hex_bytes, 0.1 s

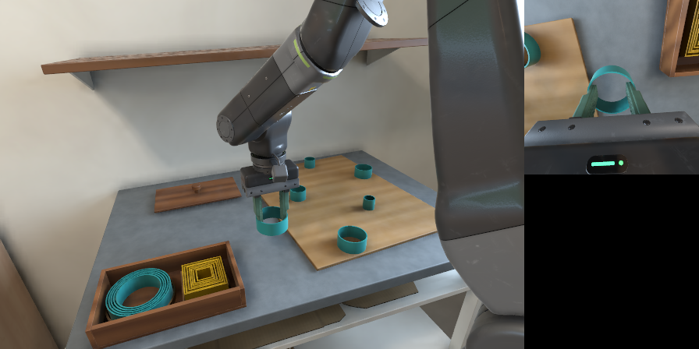R 2 357 541, 1 100 0, -96 1 -29, 44. Base. Camera 437, -2 42 91, 100 5 0

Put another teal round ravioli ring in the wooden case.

84F92C80480080080093E800800800
